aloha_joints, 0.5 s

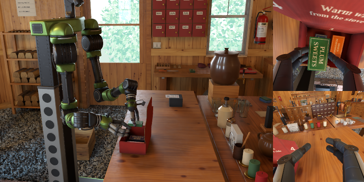R joints 55 -6 120 80 -103 34, 477 -416 1050, 95 2 -32, 2 -100 -1, 40, tips 0 -29 145, 12 28 147, -12 28 146. L joints -37 9 111 23 -86 133, 453 -93 949, 17 2 -98, 6 -100 -1, 47, tips 0 32 145, 12 -32 147, -12 -32 147. Torso joints 654. Base. Camera 772 -1632 1650, -19 93 -30, 98 19 -1
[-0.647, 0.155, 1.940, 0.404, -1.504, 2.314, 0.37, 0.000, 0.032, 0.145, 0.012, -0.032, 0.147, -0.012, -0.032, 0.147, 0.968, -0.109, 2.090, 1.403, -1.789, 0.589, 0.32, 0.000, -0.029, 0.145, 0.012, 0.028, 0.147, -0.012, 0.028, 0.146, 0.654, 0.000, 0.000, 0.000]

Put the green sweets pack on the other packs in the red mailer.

[-0.703, 0.242, 1.791, 0.412, -1.442, 2.293, 0.26, 0.000, 0.023, 0.144, 0.012, -0.025, 0.146, -0.012, -0.025, 0.145, 0.969, -0.110, 2.092, 1.404, -1.790, 0.589, 0.32, 0.000, -0.029, 0.145, 0.012, 0.028, 0.147, -0.012, 0.028, 0.146, 0.654, 0.000, 0.000, 0.000]
